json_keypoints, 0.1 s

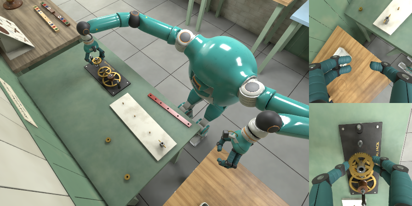R 532 -562 104, 0 0 -100, -100 -9 0, 51, tips 0 -34 145, 12 34 147, -12 35 146. L 433 339 232, 53 -8 -84, -67 -66 -35, 38, tips 0 28 130, 12 -27 130, -12 -27 130. Base. Camera 744 322 956, -31 -40 -86, -79 62 0
{"right": {"points": [532.3, -562.1, 224.3, 567.4, -558.5, 104.2, 496.6, -564.6, 104.4], "thumb": [0.0, -33.9, 145.3], "index": [11.5, 33.6, 146.5], "middle": [-11.5, 34.9, 146.4]}, "left": {"points": [369.5, 349.0, 333.1, 413.6, 320.1, 221.5, 452.2, 358.0, 241.9], "thumb": [0.0, 28.2, 129.5], "index": [11.5, -26.7, 130.5], "middle": [-11.5, -26.7, 130.5]}, "base": [0.0, 0.0, 0.000]}

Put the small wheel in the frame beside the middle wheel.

{"right": {"points": [532.2, -562.3, 220.9, 560.1, -559.3, 100.8, 503.7, -564.2, 100.9], "thumb": [0.0, -20.5, 142.4], "index": [11.5, 23.4, 144.9], "middle": [-11.5, 23.7, 144.7]}, "left": {"points": [369.5, 349.1, 333.0, 413.5, 320.1, 221.4, 452.3, 358.2, 241.9], "thumb": [0.0, 28.0, 129.4], "index": [11.5, -26.2, 130.5], "middle": [-11.5, -26.2, 130.5]}, "base": [0.1, -0.2, 0.000]}
